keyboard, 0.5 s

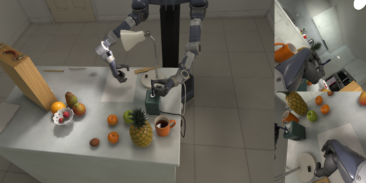R -177 956 955, 85 52 5, -32 60 -73, 27, tips 16 18 107, 16 76 108, 6 43 74, -10 40 66, -21 39 60. L -37 858 760, -96 -26 -6, -10 13 99, 0, tips 20 -36 107, 20 -52 108, 7 -45 63, -10 -43 56, -22 -42 51. Camera 1955, -10 76 64, 99 13 0

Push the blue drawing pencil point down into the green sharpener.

-
